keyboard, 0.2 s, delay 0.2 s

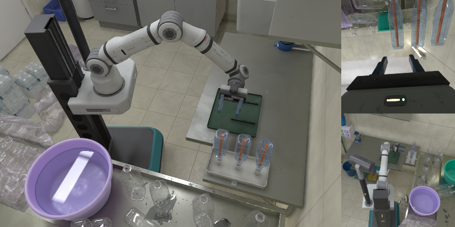R 162 890 712, -33 1 -94, 94 0 -33, 61. Camera 1892, -6 78 63, 100 8 0

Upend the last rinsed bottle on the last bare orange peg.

esc
